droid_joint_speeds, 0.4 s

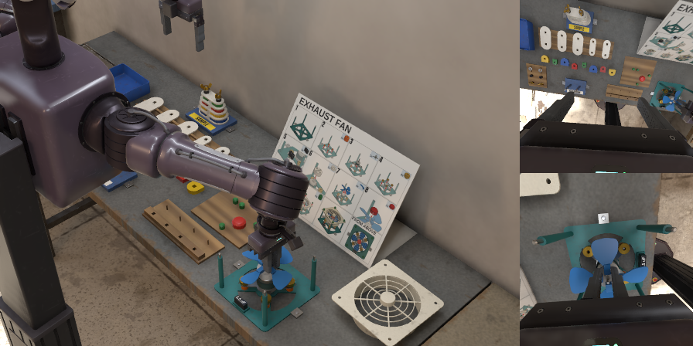R joints 82 74 -121 112 -54 -15 38, 339 -344 100, 0 1 -100, -100 9 0, 17. L joints 136 20 -124 90 -75 42 153, 511 114 467, 0 0 -100, 0 -100 0, 110. Torso joints 924. Base. Camera -576 -1173 1452, 55 52 -65, 68 -73 -1

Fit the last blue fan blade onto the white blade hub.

[0.08, 0.01, 0.06, 0.13, -0.15, -0.02, 0.00, 0.57, 0.00, 0.00, 0.00, 0.00, 0.00, 0.00, 0.00, 0.00, 0.000, 0.000, 0.000, 0.000]
